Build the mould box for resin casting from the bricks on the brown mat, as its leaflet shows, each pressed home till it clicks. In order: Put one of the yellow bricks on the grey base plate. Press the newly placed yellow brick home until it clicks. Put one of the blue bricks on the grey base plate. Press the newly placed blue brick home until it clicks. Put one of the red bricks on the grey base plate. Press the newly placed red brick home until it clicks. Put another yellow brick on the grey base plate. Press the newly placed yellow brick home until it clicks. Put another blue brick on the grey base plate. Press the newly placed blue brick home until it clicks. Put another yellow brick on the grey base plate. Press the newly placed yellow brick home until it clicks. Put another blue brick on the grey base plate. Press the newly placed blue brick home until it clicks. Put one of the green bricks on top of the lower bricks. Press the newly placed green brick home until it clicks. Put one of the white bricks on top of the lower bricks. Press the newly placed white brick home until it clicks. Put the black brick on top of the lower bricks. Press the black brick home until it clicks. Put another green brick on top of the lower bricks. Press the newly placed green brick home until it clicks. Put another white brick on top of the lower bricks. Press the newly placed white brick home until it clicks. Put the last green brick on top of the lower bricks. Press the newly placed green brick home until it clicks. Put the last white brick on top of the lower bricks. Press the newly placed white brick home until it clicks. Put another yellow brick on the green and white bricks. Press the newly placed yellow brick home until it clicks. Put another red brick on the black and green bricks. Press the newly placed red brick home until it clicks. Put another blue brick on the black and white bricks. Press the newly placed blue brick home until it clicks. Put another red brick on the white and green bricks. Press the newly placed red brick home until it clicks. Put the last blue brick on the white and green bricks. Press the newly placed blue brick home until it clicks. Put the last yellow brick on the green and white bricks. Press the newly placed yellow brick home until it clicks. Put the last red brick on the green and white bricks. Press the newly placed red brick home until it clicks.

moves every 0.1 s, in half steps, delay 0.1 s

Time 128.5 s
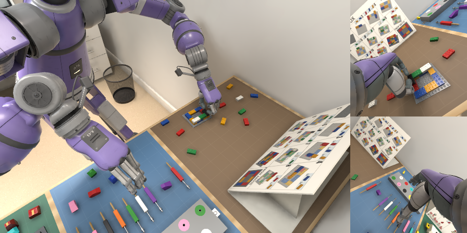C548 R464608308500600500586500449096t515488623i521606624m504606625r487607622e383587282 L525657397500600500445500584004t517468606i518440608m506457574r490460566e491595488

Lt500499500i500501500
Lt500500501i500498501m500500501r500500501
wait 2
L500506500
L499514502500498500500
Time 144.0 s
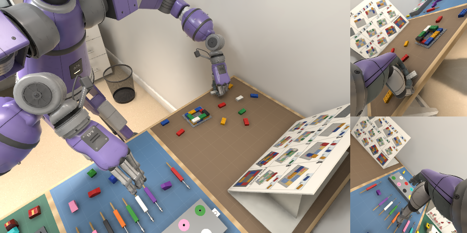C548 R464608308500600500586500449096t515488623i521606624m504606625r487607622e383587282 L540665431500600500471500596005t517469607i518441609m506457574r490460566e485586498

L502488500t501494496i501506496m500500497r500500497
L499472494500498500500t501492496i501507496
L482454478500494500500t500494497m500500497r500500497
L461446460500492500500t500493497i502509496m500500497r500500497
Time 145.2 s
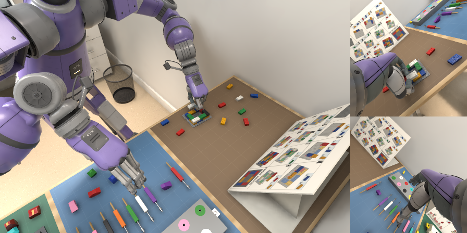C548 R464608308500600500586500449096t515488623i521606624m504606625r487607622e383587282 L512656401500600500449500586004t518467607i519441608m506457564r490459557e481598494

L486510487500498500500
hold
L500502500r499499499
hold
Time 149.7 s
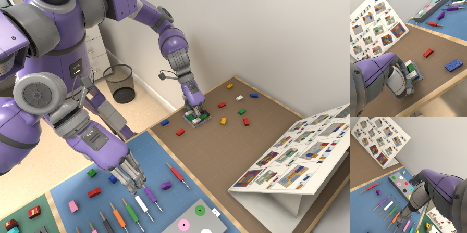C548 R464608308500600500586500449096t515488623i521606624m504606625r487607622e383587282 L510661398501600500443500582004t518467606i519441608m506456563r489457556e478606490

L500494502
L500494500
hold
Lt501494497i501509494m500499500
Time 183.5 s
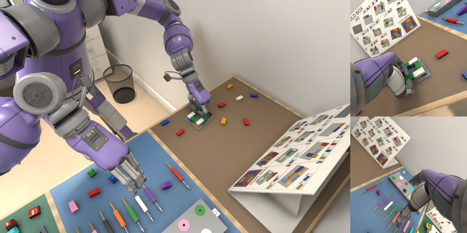C548 R464608308500600500586500449096t515488623i521606624m504606625r487607622e383587282 L516661399499600498430501571004t518468607i519441608m507455563r490458556e486598490

L498500500
L498494500
L500492502
hold
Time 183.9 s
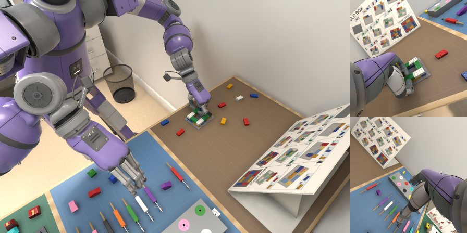C548 R464608308500600500586500449096t515488623i521606624m504606625r487607622e383587282 L516660399499600499430500571004t518468607i519441608m507455563r490458556e486597490

L500498500
hold
hold
L498504499
L498506499500498500500
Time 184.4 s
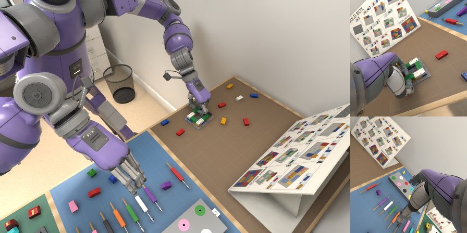C548 R464608308500600500586500449096t515488623i521606624m504606625r487607622e383587282 L516660399499600499430500571004t518468607i519441608m507455563r490458556e486597490

L498508499
L500506500
L500504500
hold
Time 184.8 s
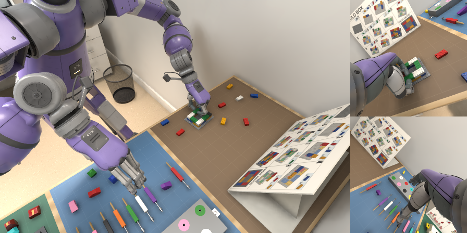C548 R464608308500600500586500449096t515488623i521606624m504606625r487607622e383587282 L516661399499600499429500570004t518468607i519441608m507455563r490458556e486598490

hold
L500498500
L500496500502498500500
L500498498
L500504498
L500508500
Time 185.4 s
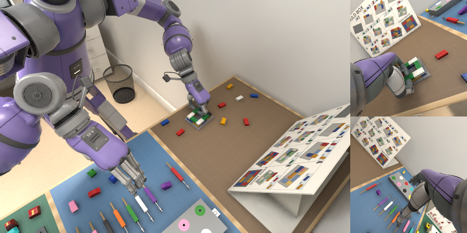C548 R464608308500600500586500449096t515488623i521606624m504606625r487607622e383587282 L516661399499600499428500570004t517468607i519441608m507455563r490458556e486599490

hold
L498500500
L498494500
L500492500
hold
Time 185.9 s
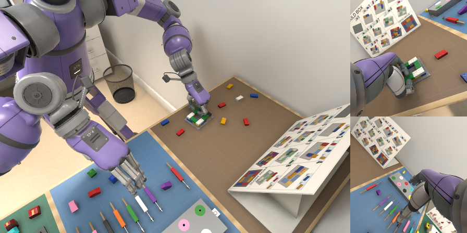C548 R464608308500600500586500449096t515488623i521606624m504606625r487607622e383587282 L515661399499600499428500570004t517468607i519441608m507455563r490458556e486599490

hold
hold
L500504500t501496498i501505497
L500508500t501500500i500501500
Lt500501500i500499500
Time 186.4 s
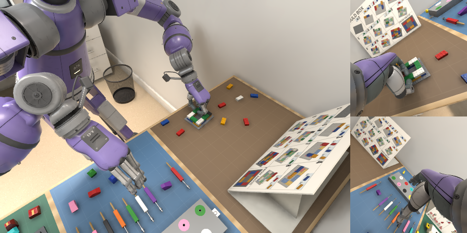C548 R464608308500600500586500449096t515488623i521606624m504606625r487607622e383587282 L516661399499600499428500570004t518468607i519441608m507455563r490458556e486599490

L500498500t500502500i500498500
L500486500t500503501i500498500
L500474500t500504501i500497500
L500480500t499502500i499496500m500501503r500501502
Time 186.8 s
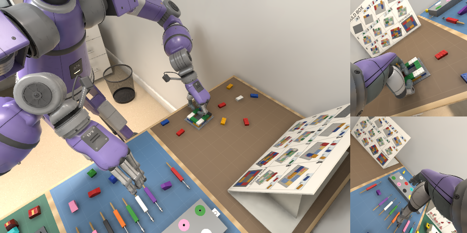C548 R464608308500600500586500449096t515488623i521606624m504606625r487607622e383587282 L516659399499600499428500570008t518470607i519439609m507455563r490458556e486598490

L500492500t499499499i499497499m500501507r500501505
Lt500498499m500502507r500503506
Lm500501507r500502506
L500500500500508500500t500497499i500503500m499500506r500501506
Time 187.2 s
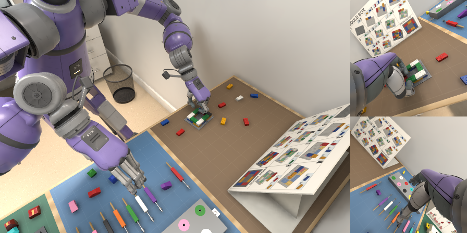C548 R464608308500600500586500449096t515488623i521606624m504606625r487607622e383587282 L516657399499600499428500570009t517470607i518436608m507457570r490460561e486597490

L498500500500542500500t500498499i500502499m499499504
L498500500500578500500t500499500i500501500
L500500500500592500500t500501500i500501500e537442499
L504500499500588500500t500498499i500503499m500500499r500499499
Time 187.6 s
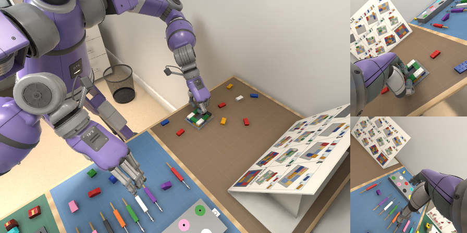C548 R464608308500600500586500449096t515488623i521606624m504606625r487607622e383587282 L515658399499600500458499591007t517468606i518437608m506456574r490460566e491589491

L504498499500584500500t500498500i500503500m501500500r500499500
L501498498498584500500t500498499i500502499
L499498496498588500500t500501501i500500501m500500501r500500501
L497500497498596500500t500501500i500501500
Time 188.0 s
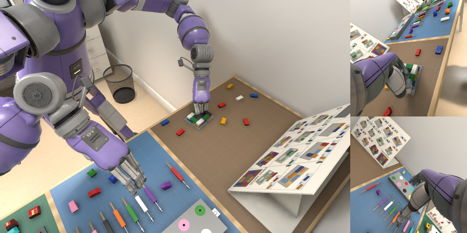C548 R464608308500600500586500449096t515488623i521606624m504606625r487607622e383587282 L516658399500600501517499599004t518467606i518439607m507457574r490459566e496589486

L497498497498604500500t500498499i500503499m500500499r500500499
L499498496500580500500t500499500i500501500m500499500r500501500
L500500498500540500500t500498499i500502499m500500499r500500499
Lt500500501i500499501m500500501r500500501
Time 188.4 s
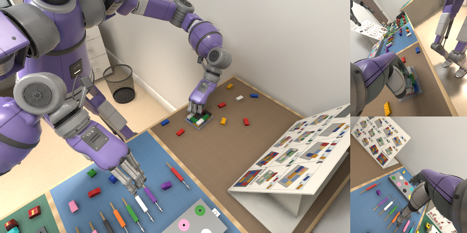C548 R464608308500600500586500449096t515488623i521606624m504606625r487607622e383587282 L515657398500600500569500572003t518466606i518441607m507456574r490460566e501594476

L500500502
hold
L500504500
L500512500
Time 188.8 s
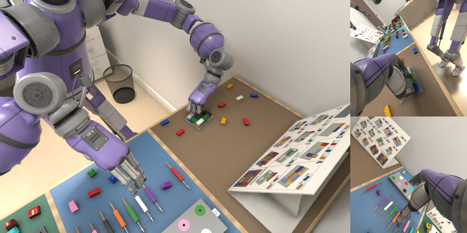C548 R464608308500600500586500449096t515488623i521606624m504606625r487607622e383587282 L515657398500600500570500571003t517466606i518440608m507457574r490460566e501594476

L498522500
L498532500
L499534502
L497534505
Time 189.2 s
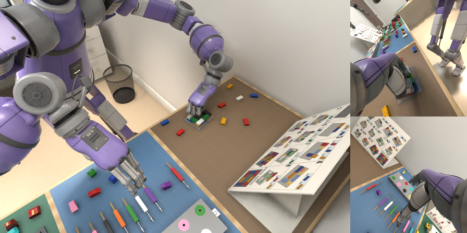C548 R464608308500600500586500449096t515488623i521606624m504606625r487607622e383587282 L515660398500600499570501571002t518466605i519441606m507457574r490460567e501595475

Lr500500499
L499532506t500498501i499500502m500500498r500500498
Lt501497500i500502501m500500497r500500497
Lt501497501m500500497r500500497
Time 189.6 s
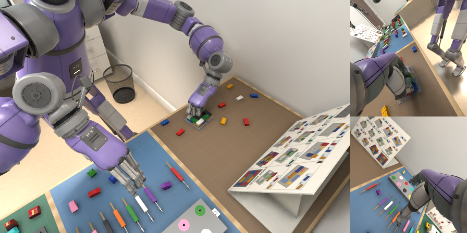C548 R464608308500600500586500449096t515488623i521606624m504606625r487607622e383587282 L515660397500600499570501571000t517464603i519442604m507457573r490460565e501595475

Lm500500497r500500497
L500528508m500500497r500500497
L499522506m500500497r500500497
L499514504504500499500m500500497r500500497
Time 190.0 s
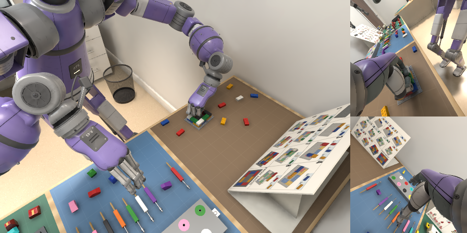C548 R464608308500600500586500449096t515488623i521606624m504606625r487607622e383587282 L515661397500600499570501571000t518462602i519442603m507456569r490459561e501595475

L499508504i500501503m500500497r500499497
L499502504t500500502m500500497r500499497
L501500504t500501502m500500497
L500502502t500502501i500499502m500499498r500499499
